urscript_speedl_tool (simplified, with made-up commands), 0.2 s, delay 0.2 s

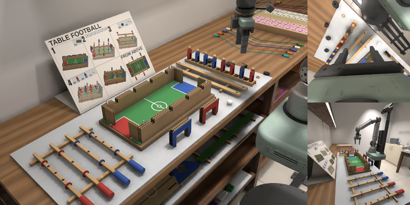R 314 518 1118, 1 100 1, 2 1 -100, 68. Base. Camera 715, -2 57 82, 100 4 0

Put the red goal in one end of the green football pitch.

speedl(in_tool([-0.185, 0.181, 0.089, -0.01, 0.01, -0.81]), a=5)
rq_move(134)
set_base([0.000, 0.000, 0.00])
